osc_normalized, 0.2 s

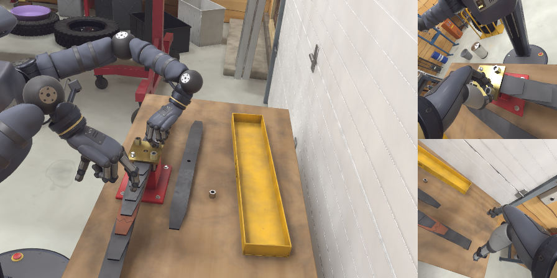R 492 -290 320, 0 0 -100, 100 0 0, 96, tips 15 -12 123, 23 106 124, 6 106 125, -10 40 66, -21 39 60. L 520 146 144, 0 1 -100, 71 70 0, 10, tips 13 -34 123, 24 -60 125, 7 -58 124, -10 -41 57, -22 -41 51. Base. Camera 731 -984 892, -4 85 -53, 99 10 8

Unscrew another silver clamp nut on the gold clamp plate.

[0.000, 0.000, 0.000, 0.000, 0.000, 0.000, -1.00, 0.000, 0.000, 0.000, 0.000, 0.000, 0.000, 0.000, 0.000, 0.000, 0.000, 0.000, 0.000, 0.000, 0.000, 0.000, -0.003, 0.005, 0.000, 0.002, 0.004, 0.393, 1.00, 0.000, 0.000, 0.000, 0.000, 0.000, 0.000, 0.000, 0.000, 0.000, 0.003, -0.015, -0.009, 0.000, 0.000, 0.000, 0.000, 0.000, 0.000]
